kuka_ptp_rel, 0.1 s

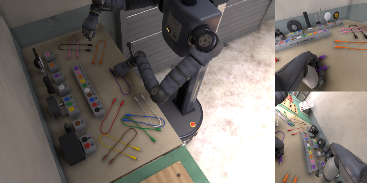R joints 22 50 -3 119 74 -73 -21, 507 -250 219, 29 12 -95, 60 75 28, 12, tips 17 28 106, 17 66 108, 6 44 75, -10 40 66, -21 39 60. L joints 55 9 -101 105 8 -74 121, 401 -140 -3, 2 -44 -90, -100 -4 0, 2, tips 18 -33 107, 19 -58 108, 6 -44 74, -10 -40 66, -21 -39 60. Torso joints 757. Base. Camera 736 825 1214, -25 -51 -82, -90 44 0

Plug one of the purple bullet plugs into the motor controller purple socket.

L: PTP_REL {A1 0.02, A2 -0.03, A3 0.04, A4 0.06, A5 0.03, A6 -0.10, A7 -0.02}
L: GRIP(0.0)
L: SET_thumb({thumb_x 0.1, thumb_y -3.1, thumb_z -1.4})
L: SET_index({index_x 0.7, index_y 3.0, index_z -1.4})
L: SET_middle({middle_x 0.0, middle_y 0.1, middle_z -1.6})
L: SET_ring({ring_x 0.0, ring_y 0.0, ring_z -1.5})
L: SET_little({little_x -0.1, little_y 0.0, little_z -1.0})
